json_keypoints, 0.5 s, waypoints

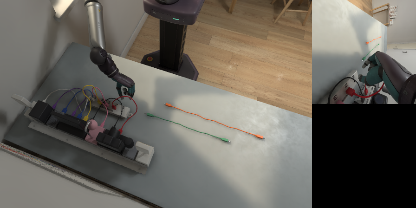R 582 -10 855, 56 16 -81, -40 91 -9, 12, tips 15 28 124, 15 66 125, 6 43 72, -10 40 65, -21 39 60. Base. Camera 969 316 1797, -39 -17 -90, -37 93 -1
{"arm": {"points": [514.7, -29.4, 952.8, 588.3, -24.1, 856.9, 575.6, 4.7, 854.0], "thumb": [15.3, 27.7, 124.0], "index": [15.3, 66.1, 125.2], "middle": [6.0, 42.7, 72.5], "ring": [-9.9, 39.7, 65.4], "little": [-21.2, 39.4, 59.6]}, "base": [0.0, 0.0, 0.000]}

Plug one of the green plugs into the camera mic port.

{"arm": {"points": [553.5, 80.0, 989.0, 595.6, 82.2, 875.6, 565.8, 91.8, 869.2], "thumb": [15.4, 27.8, 124.0], "index": [15.2, 66.4, 124.9], "middle": [6.3, 43.3, 73.9], "ring": [-10.0, 39.5, 65.4], "little": [-21.6, 38.7, 59.3]}, "base": [0.1, 0.0, 0.000]}
